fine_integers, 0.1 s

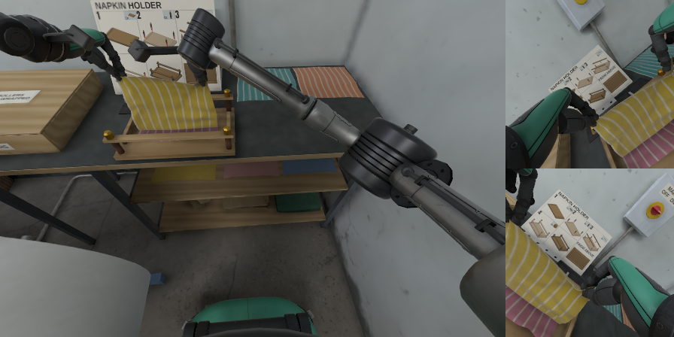R 656 89 192, 34 5 -94, 93 14 34, 0, tips 15 40 125, 24 47 125, 7 50 126, -10 43 56, -22 42 51. L 654 291 212, 33 -6 -94, -93 15 -34, 0, tips 14 -43 125, 25 -49 125, 9 -53 126, -10 -43 56, -22 -42 51. Base. Head -4 44. Camera 144 -5 468, 61 -5 -79, -7 -100 1
65614,8871,19208,18878,21892,3901,0,1523,3959,12524,2443,4708,12467,747,5036,12646,-1040,4318,5603,-2189,4193,5107,65446,29084,21163,-18801,22073,-3899,0,1449,-4327,12547,2471,-4907,12530,889,-5266,12636,-1001,-4326,5556,-2194,-4201,5053,0,0,0,-695,7684

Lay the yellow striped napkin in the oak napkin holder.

64585,8860,18205,18962,22084,3590,0,1797,6502,11464,1945,3702,12002,476,3726,11897,-1055,4349,5585,-2145,4188,5110,64423,29064,20094,-18876,22310,-3681,0,1700,-6952,11508,2021,-3761,12016,563,-4034,11968,-1013,-4353,5540,-2156,-4201,5050,9,1,2,-687,7682
